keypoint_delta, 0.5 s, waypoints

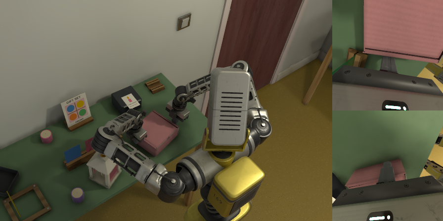R 152 1546 1212, -9 99 -8, 74 1 -67, 0. L -31 1550 1101, 7 99 9, 74 1 -67, 0. Base. Camera 1592, 6 76 64, 100 -7 0

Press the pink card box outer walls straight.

R505501481494500506497500496 L494500510502499499505499503
